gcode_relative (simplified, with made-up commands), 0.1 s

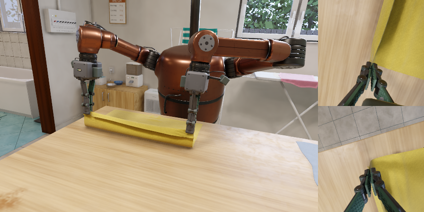R 691 -274 80, 11 -1 -99, -99 0 -11, 2. L 691 130 80, 14 -3 -99, -99 0 -14, 2. Camera 1318 233 366, -89 -31 -33, -34 94 4

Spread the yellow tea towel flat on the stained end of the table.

T1 G91 G1 X14.7 Y0.9 Z-6.2 A0.2 B1.3 C0.0 S0.0
T2 G91 G1 X14.0 Y-0.5 Z-5.5 A-0.1 B1.7 C0.1 S4.0
